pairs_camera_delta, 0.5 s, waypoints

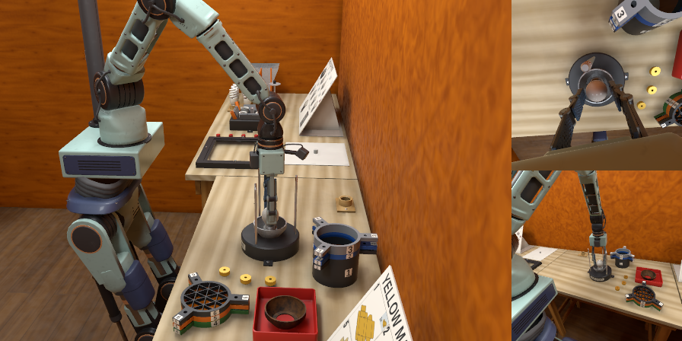R 38 106 1314, 1 92 39, 9 39 -92, 55. Base. Camera 718, -1 -92 -39

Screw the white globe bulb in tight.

position x=+0 y=+0 z=+0 rotation rx=-0.3 ry=-28.1 rz=-12.0 grip=-15 | base forward=+0 left=+0 turn_left=+0.0
